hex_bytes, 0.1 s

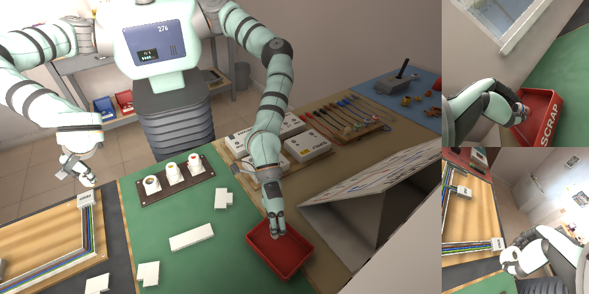R -385 422 365, 0 100 0, -92 0 40, 28, tips 13 18 104, 18 58 105, 3 59 105. L 79 527 261, 6 95 -30, -16 31 94, 15, tips 12 -24 104, 17 -51 106, 3 -51 105. Base. Camera 584, -6 69 72, 100 9 0

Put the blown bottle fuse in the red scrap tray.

800800800800800800D7780080080080080080080080080080480580B800800800FFF800800800800800800800800800800800800
